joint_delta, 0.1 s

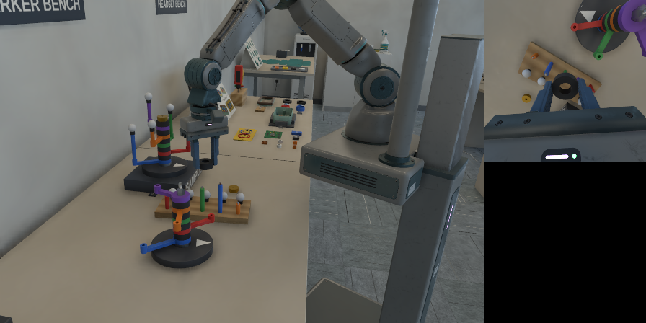R joints -35 44 39 99 -34 50 -71, 302 466 179, -1 -2 -100, 34 94 -2, 40. Torso joints 603. Base. Camera -360 1142 563, 58 -72 -37, -77 -63 3

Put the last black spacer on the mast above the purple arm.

R438536505394507562504490 B500500500
